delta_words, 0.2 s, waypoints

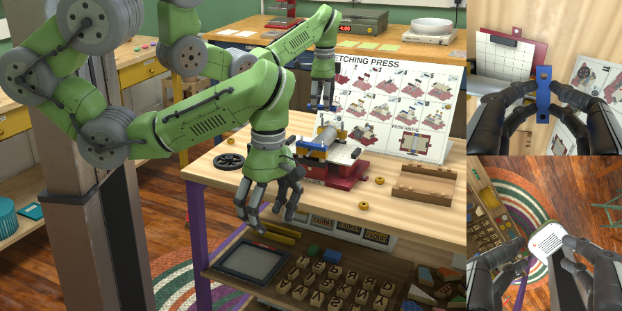R 46 518 808, 0 100 0, -81 0 -59, 48, tips 18 -32 146, 18 32 147, -18 32 146, -18 -32 147. L 250 547 1471, 0 100 0, 34 0 94, 13, tips 18 13 145, 18 -16 146, -18 -16 146, -18 13 145. Base. Camera 715, -2 43 90, 100 4 0

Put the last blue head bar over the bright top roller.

R right 0 open 1t500499500i500500500m500500500r500500500 L right 21 down 2 near 34 cw 9 close 13t500469481i500545469m500545468r500457469 B500500500
